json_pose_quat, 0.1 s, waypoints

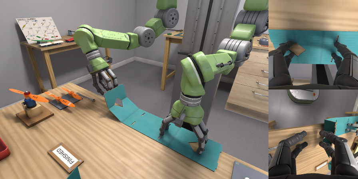R 477 -252 74, 0 46 -89, 2 89 46, 34, tips 18 -25 147, 18 25 147, -18 25 147, -18 -25 147. L 505 114 16, 0 0 -100, -3 -100 0, 115, tips 18 66 146, 18 -65 146, -18 -66 146, -18 65 147. Base. Camera 920 199 418, -72 -50 -48, -57 82 1
{"right": {"position": [0.477, -0.252, 0.074], "rotation": [0.000, -0.010, -0.972, -0.235], "gripper": 0.034, "thumb": [0.018, -0.025, 0.147], "index": [0.018, 0.025, 0.147], "middle": [-0.018, 0.025, 0.147], "ring": [-0.018, -0.025, 0.147]}, "left": {"position": [0.505, 0.114, 0.016], "rotation": [0.000, 1.000, -0.014, 0.000], "gripper": 0.115, "thumb": [0.018, 0.066, 0.146], "index": [0.018, -0.065, 0.146], "middle": [-0.018, -0.066, 0.146], "ring": [-0.018, 0.065, 0.147]}, "base": [0.000, 0.000, 0.000]}

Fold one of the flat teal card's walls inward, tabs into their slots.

{"right": {"position": [0.479, -0.223, 0.083], "rotation": [-0.003, -0.014, -0.978, -0.207]}, "left": {"position": [0.503, 0.117, 0.008], "rotation": [-0.009, 1.000, -0.014, 0.002], "gripper": 0.114, "thumb": [0.018, 0.065, 0.147], "middle": [-0.018, -0.065, 0.146], "ring": [-0.018, 0.055, 0.149]}}
